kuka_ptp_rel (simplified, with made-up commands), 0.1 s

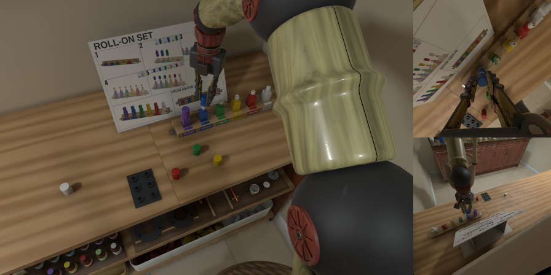R joints -31 29 28 73 0 50 -148, 605 345 140, 0 0 -100, -2 -100 0, 23. Torso joints 302. Base. Camera 11 172 796, 55 14 -82, 33 -94 6

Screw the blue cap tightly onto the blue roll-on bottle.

PTP_REL {A1 -0.06, A2 0.45, A3 0.20, A4 -0.14, A5 0.00, A6 -0.51, A7 0.06}
GRIP(14.4)
